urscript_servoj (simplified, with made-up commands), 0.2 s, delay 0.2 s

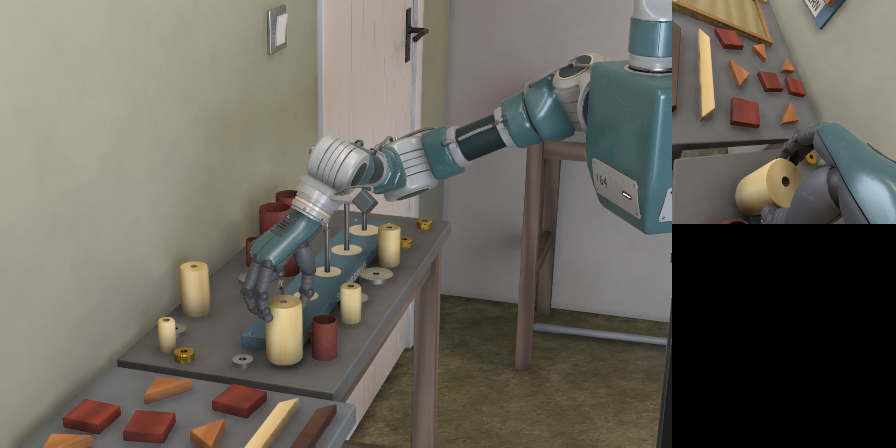R joints 56 32 -55 102 42 -80 38, 592 -44 90, -1 0 -100, 95 30 -1, 47, tips 15 16 124, 24 77 125, 6 78 125, -10 41 57, -21 41 52. Torso joints 666. Base. Camera 896 1414 752, -24 -91 -34, -97 25 0
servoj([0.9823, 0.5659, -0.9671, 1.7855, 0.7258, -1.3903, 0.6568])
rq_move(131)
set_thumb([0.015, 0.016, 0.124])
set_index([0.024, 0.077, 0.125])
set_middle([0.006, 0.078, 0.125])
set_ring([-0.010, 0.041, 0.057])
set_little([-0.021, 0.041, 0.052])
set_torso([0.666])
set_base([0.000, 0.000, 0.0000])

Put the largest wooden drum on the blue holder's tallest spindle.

servoj([1.0763, 0.6263, -0.8752, 1.8767, 0.8609, -1.5330, 0.6405])
rq_move(170)
set_thumb([0.016, 0.034, 0.121])
set_index([0.023, 0.069, 0.124])
set_middle([0.006, 0.068, 0.123])
set_ring([-0.010, 0.042, 0.057])
set_little([-0.022, 0.042, 0.051])
